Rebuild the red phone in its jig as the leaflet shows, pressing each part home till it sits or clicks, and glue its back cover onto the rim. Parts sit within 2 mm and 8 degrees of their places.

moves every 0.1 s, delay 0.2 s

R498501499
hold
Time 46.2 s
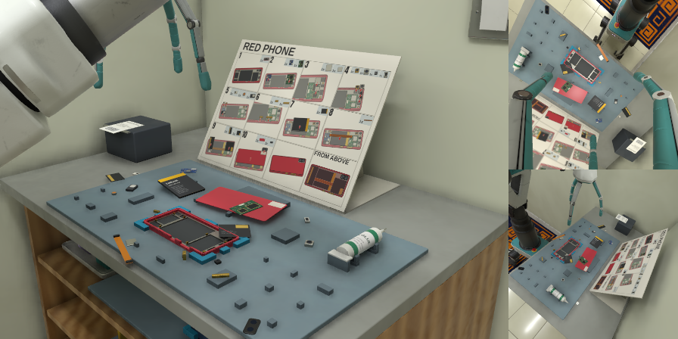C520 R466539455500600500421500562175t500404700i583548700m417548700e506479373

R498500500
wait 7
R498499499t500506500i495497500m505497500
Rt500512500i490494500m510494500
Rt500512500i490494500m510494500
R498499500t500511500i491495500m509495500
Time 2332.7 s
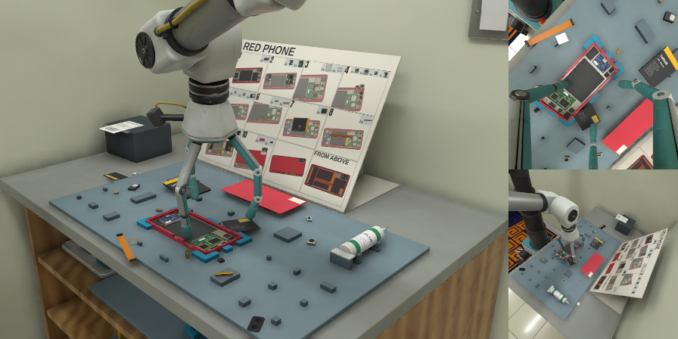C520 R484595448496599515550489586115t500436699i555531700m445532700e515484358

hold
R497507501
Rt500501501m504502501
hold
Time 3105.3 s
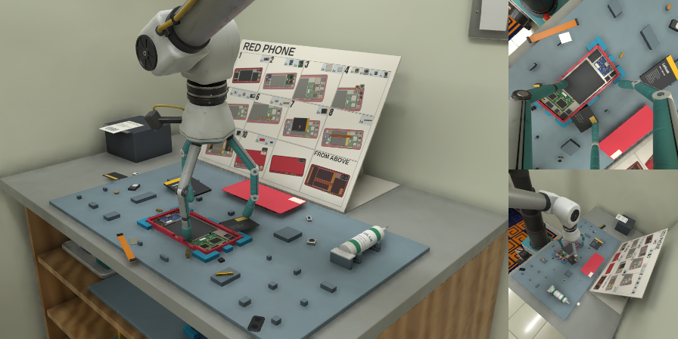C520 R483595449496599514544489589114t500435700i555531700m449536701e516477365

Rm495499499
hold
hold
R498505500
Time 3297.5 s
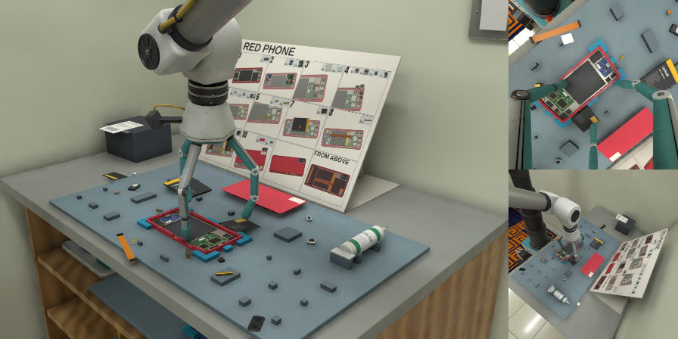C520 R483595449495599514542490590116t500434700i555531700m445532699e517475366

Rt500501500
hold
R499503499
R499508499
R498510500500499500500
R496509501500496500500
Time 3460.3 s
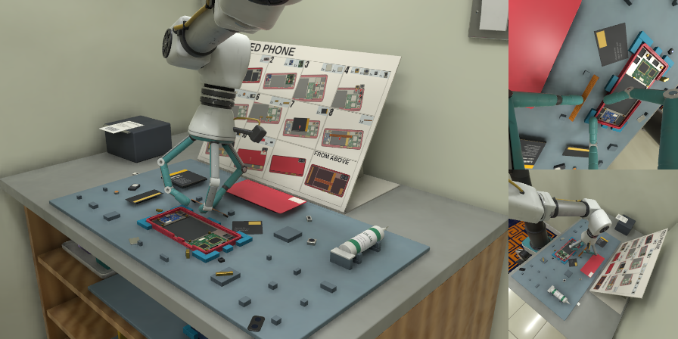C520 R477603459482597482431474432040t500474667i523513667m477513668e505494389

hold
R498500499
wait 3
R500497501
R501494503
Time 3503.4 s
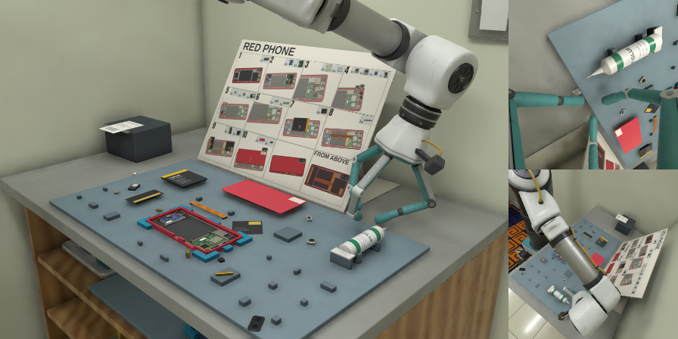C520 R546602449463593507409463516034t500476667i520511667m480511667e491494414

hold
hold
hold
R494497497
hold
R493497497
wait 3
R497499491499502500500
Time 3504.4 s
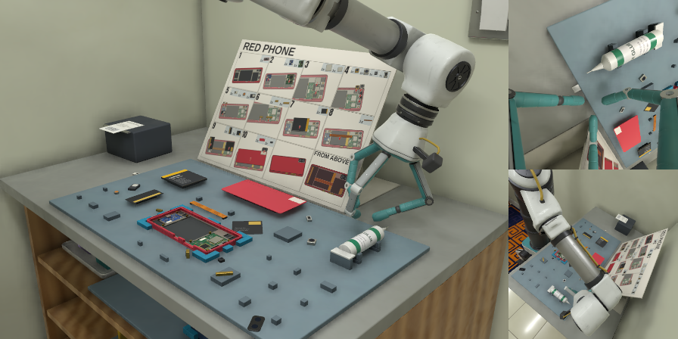C520 R545602451463593508408463514034t500476667i520511667m480511667e491494415

hold
R496498492
hold
hold
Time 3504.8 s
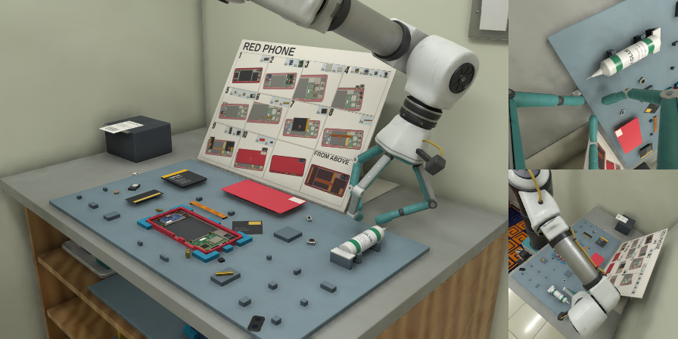C520 R546602449463593507409463517034t500476667i520511667m480511667e491494414

hold
hold
hold
hold
hold
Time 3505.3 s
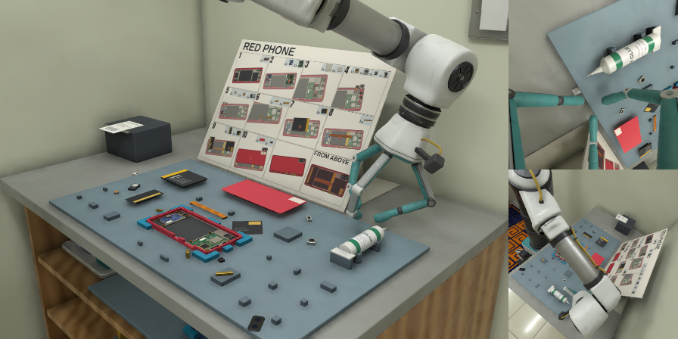C520 R546602449463593507409463516034t500476667i520511667m480511667e491494414

R494498496
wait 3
R495498495
hold
hold
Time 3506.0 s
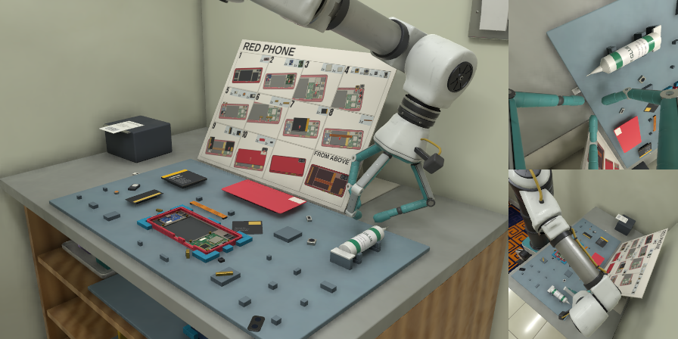C520 R546602450463593507409463516034t500476667i520511667m480511667e491494414

hold
hold
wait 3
Re514503481
hold
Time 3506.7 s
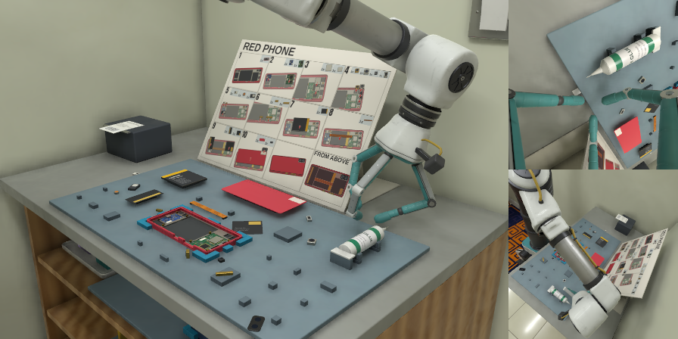C520 R546602449463593507409463516034t500476667i520511667m480511667e491494414

hold
hold
R495496498e509509483
R492497498e508510484
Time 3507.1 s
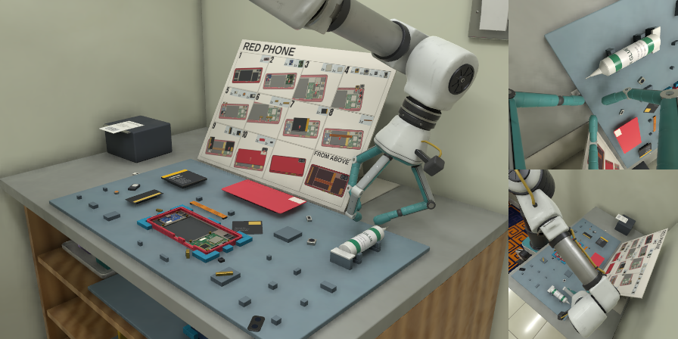C520 R546602449463593507409462517034t500476667i520511667m480511667e493492414

Re508510484
R494496496
Re504515486
R492497496
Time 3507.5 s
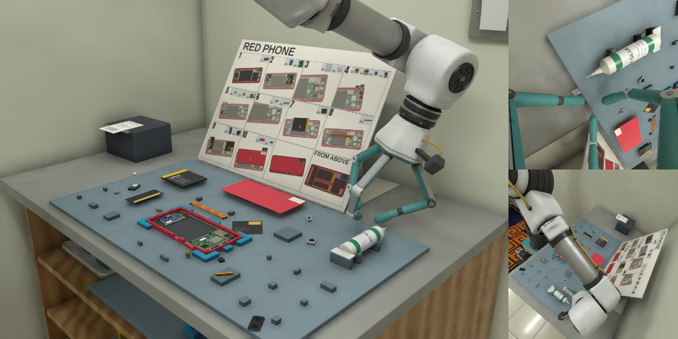C520 R546602449463593507409462516034t500476667i520511667m480511667e495490412

R491498495e503516487
Re501516488
R491496496
Re500515492
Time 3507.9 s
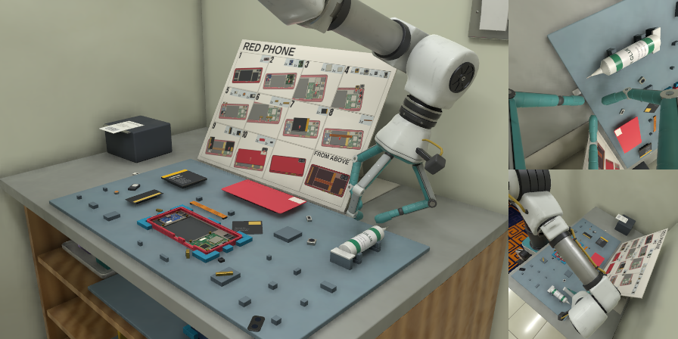C520 R546602449463593507409462516034t500476667i520511667m480511667e496489411

hold
R487500492
R451520492496497508500e473560499
R468509488497498503500e461580496
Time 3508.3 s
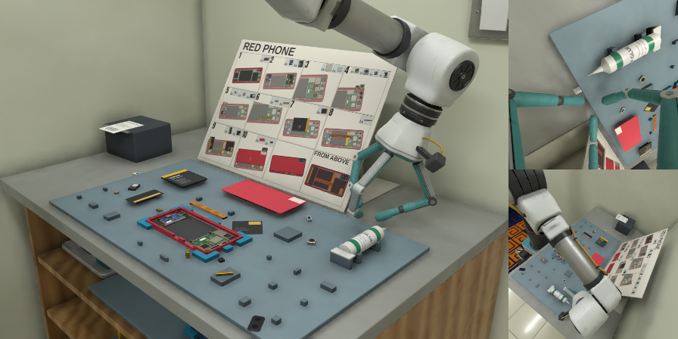C520 R546602449463593507409462516034t500476667i520511667m480511667e498488409

R490490489501502496500e453588496
R502478480e462560496
R499477486t500497502e483522499
R492487489500500499500e496504499
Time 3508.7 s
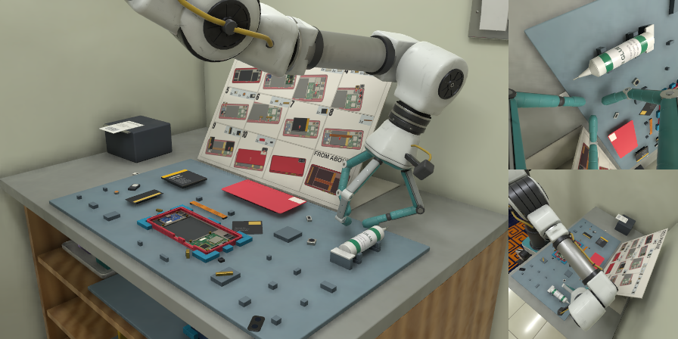C520 R542603447463593506409462517033t500477667i520511667m480511667e487510408

R492493494t500501500
R495495497499500500500t500501500
hold
hold
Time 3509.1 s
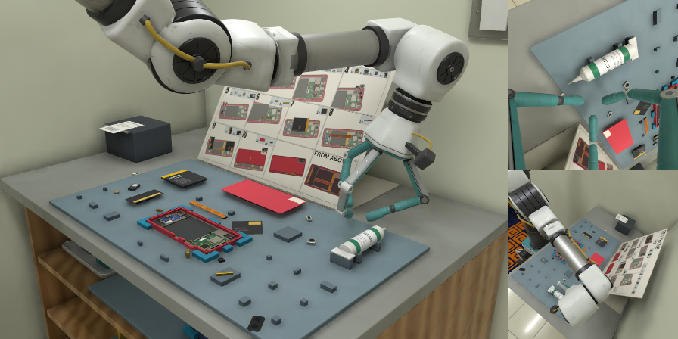C520 R541598443465593507408464517033t500477668i520511667m480511667e479519408

hold
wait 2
R498499500
hold
hold
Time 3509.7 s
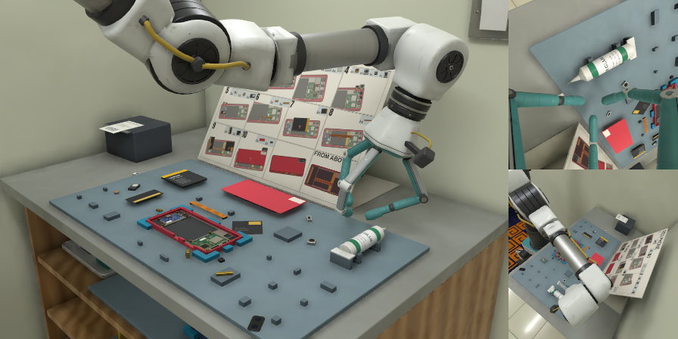C520 R541598443465593507408464517033t500477668i520511667m480511667e478519408

R498500500
hold
hold
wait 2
R497498500
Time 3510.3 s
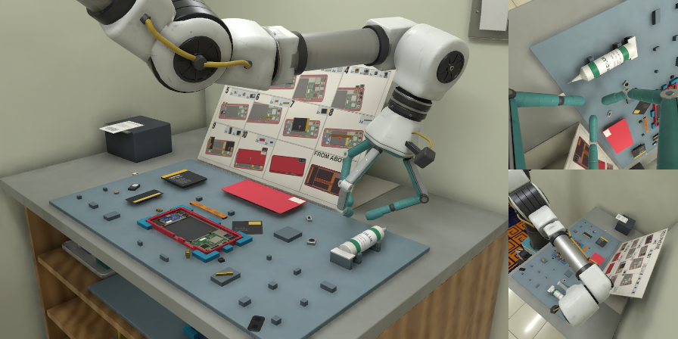C520 R541598444465593507408464517033t500477668i520511667m480511667e479519408

hold
Re510496500
Re509500501
Re509503501
Re509503502
Re509504502
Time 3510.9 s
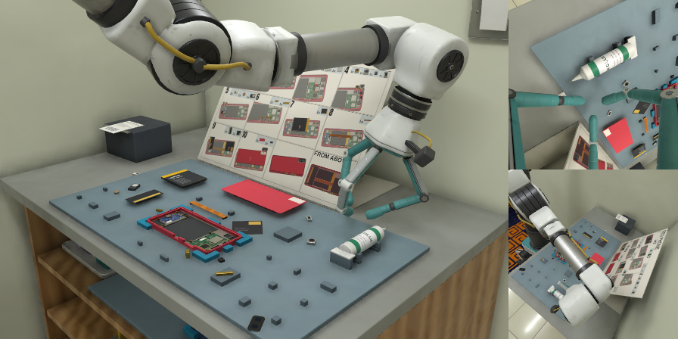C520 R541598444465593507408464517033t500477668i520511667m480511667e478520408

R498499499e509507503
Re509509503
Re509511504
Re509512504
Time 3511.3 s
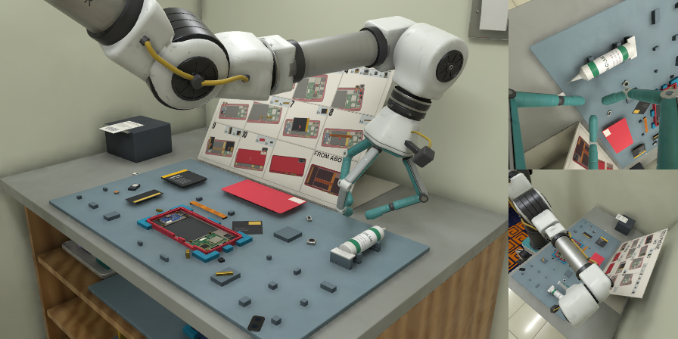C520 R541598444465594507408465517033t500477668i520511667m480511667e478525409

R498498500e509512506
R499498500e507506515
Re505498524
Re504493530
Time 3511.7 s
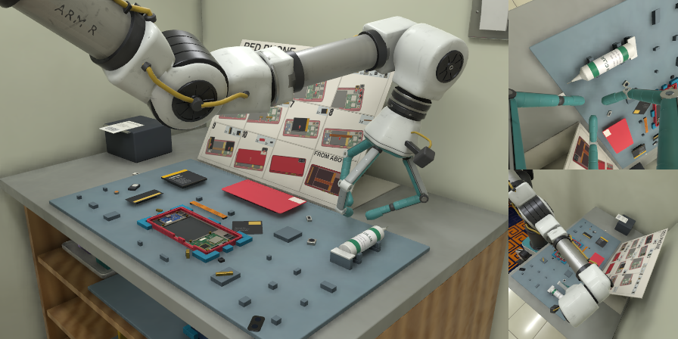C520 R541598444465594507408465517033t500477668i520511667m480511667e477532411

Re504491529
Re505493526
Re506494523
Re507495520
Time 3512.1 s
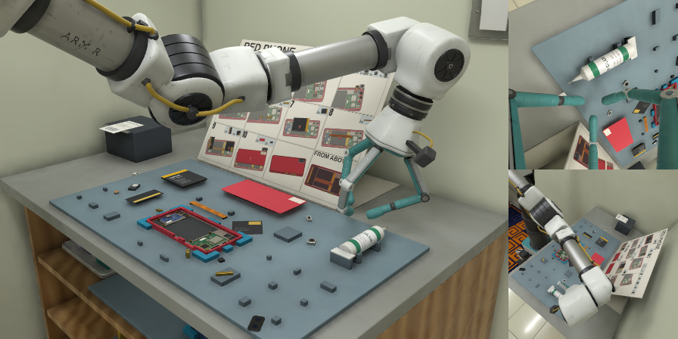C520 R542597444465593508408464518033t500477668i520511667m480511667e476533420

R498500499e507496517
R498500499e508497515
Re508498513
Re509499511
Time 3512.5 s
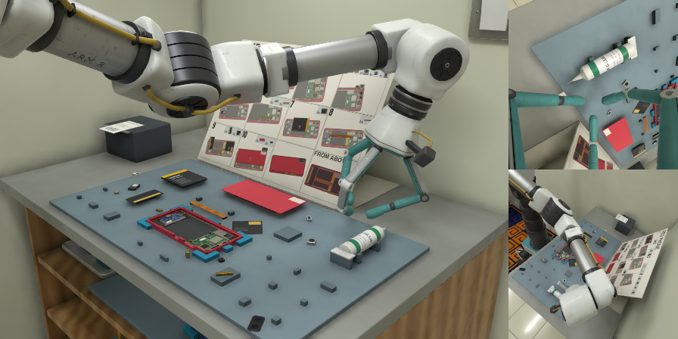C520 R542597444465593508408465517033t500477668i520511667m480511667e475533429

Re509499509
Re509499508
R498501499e509500506
Re509500505
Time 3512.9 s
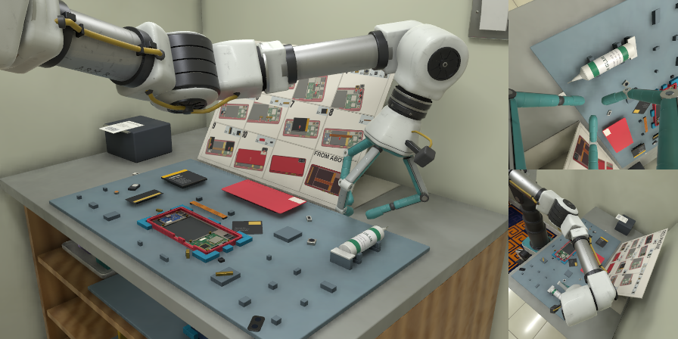C520 R541597444465593508408465517033t500477668i520511667m480511667e474533435

Re509501503
hold
Re509500500
R498501499
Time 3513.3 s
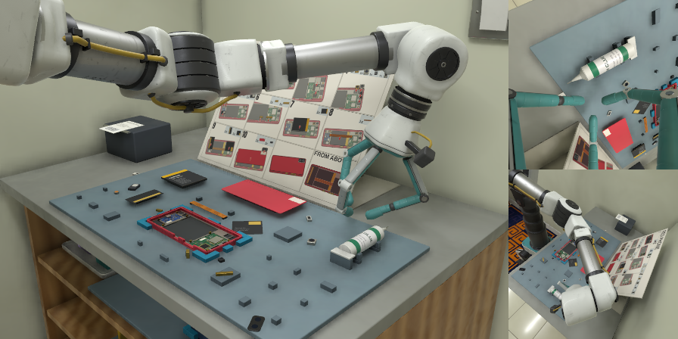C520 R541598444465593508408464517033t500477668i520511667m480511667e474533438

hold
hold
hold
hold
